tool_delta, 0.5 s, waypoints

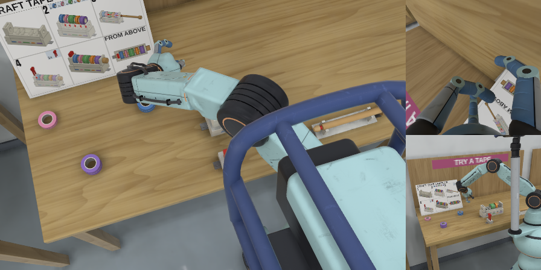R -60 1042 606, 38 66 65, -91 38 15, 73, tips 0 28 103, 45 26 146, -45 26 146. Base. Camera 1189, 1 94 34, 100 -1 0

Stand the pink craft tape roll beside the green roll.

R547630434451496546501t500500499i500500500m500500500 B500500500
